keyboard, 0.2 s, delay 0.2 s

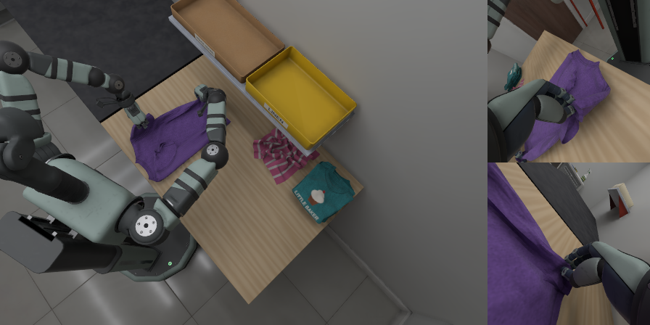R -131 1111 678, -7 99 12, -60 -14 78, 0, tips 14 39 100, 19 51 105, 3 49 104, -11 45 102. L -373 1058 518, -7 99 8, -66 -10 74, 0, tips 10 -40 101, 19 -46 105, 2 -48 106, -11 -41 102. Base. Camera 1963, 5 95 32, 100 -6 0

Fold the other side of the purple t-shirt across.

R> d1 r2 s2 i1 j1 L> d15 r6 s17 i1 j1
